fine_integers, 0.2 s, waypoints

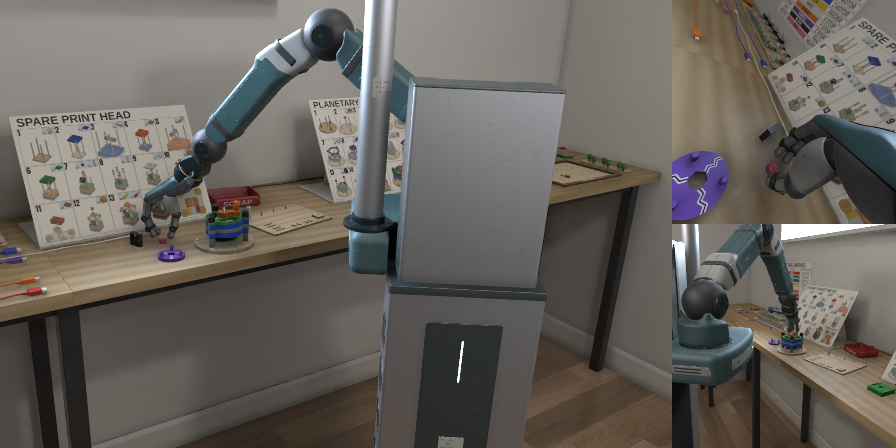R 222 623 27, 0 0 -100, 28 96 0, 24, tips 15 28 124, 24 67 125, 6 66 125. Base. Camera -1191 221 558, 94 1 -33, 2 -100 4
22239,62327,2707,-4410,-31078,55,2387,1532,2764,12415,2362,6667,12519,625,6635,12485,0,0,0

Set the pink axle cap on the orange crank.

22141,62328,1619,-4313,-31103,47,2423,1547,2742,12419,2360,6675,12517,623,6656,12473,5,0,-5
